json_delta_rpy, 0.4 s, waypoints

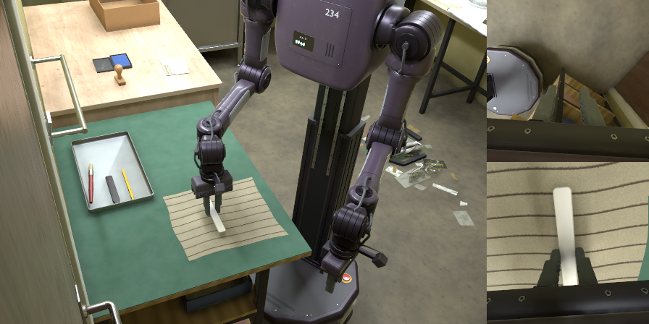R 382 -127 35, 4 7 -100, 86 -51 0, 21. L 428 299 89, 0 0 -100, 100 0 0, 32. Base. Camera 1204 534 1086, -64 -44 -63, -60 80 5

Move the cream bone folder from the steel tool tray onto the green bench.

{"right": {"position": {"x": 0.6, "y": -1.0, "z": -19.9}, "rotation": {"roll": 0.1, "pitch": 0.0, "yaw": 0.0}, "grip": 0.33}, "left": {"position": {"x": -0.2, "y": -0.8, "z": 0.2}, "rotation": {"roll": 0.1, "pitch": 0.0, "yaw": 0.0}}}
